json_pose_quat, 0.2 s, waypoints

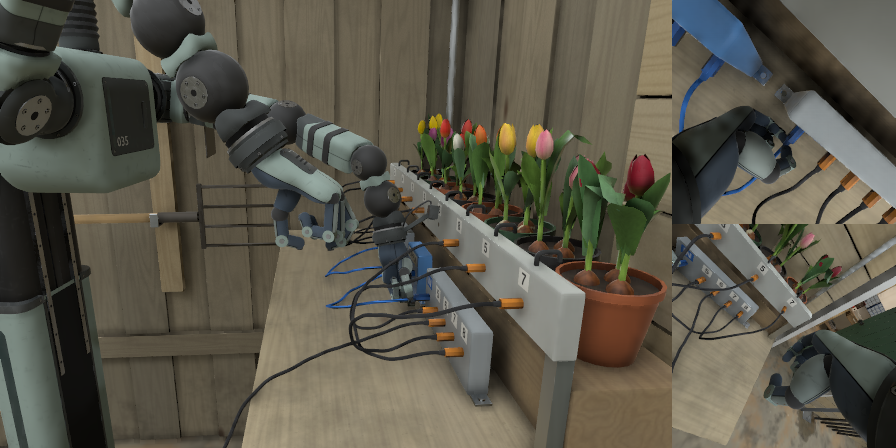R 496 -310 1036, 1 1 -100, 100 0 1, 13, tips 14 22 90, 14 57 92, 6 37 62, -8 33 55. L 626 -14 845, 25 -81 -52, -2 -55 84, 0, tips 11 -31 90, 16 -44 92, 6 -38 53, -8 -36 47. Base. Camera 570 -791 1198, -10 96 -26, 99 10 -1
{"right": {"position": [0.496, -0.310, 1.036], "rotation": [0.000, 0.708, 0.706, 0.005], "gripper": 0.013, "thumb": [0.014, 0.022, 0.090], "index": [0.014, 0.057, 0.092], "middle": [0.006, 0.037, 0.062], "ring": [-0.008, 0.033, 0.055]}, "left": {"position": [0.626, -0.014, 0.845], "rotation": [0.474, 0.872, 0.053, 0.115], "gripper": 0.000, "thumb": [0.011, -0.031, 0.090], "index": [0.016, -0.044, 0.092], "middle": [0.006, -0.038, 0.053], "ring": [-0.008, -0.036, 0.047]}, "base": [0.000, 0.000, 0.000]}

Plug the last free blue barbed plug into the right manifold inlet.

{"right": {"position": [0.496, -0.310, 1.034], "rotation": [-0.002, 0.706, 0.708, 0.007], "thumb": [0.015, 0.021, 0.091], "index": [0.015, 0.058, 0.091]}, "left": {"position": [0.638, -0.008, 0.850], "rotation": [0.473, 0.870, 0.053, 0.124], "thumb": [0.017, -0.049, 0.079], "index": [0.020, -0.028, 0.079], "ring": [-0.008, -0.035, 0.047]}}
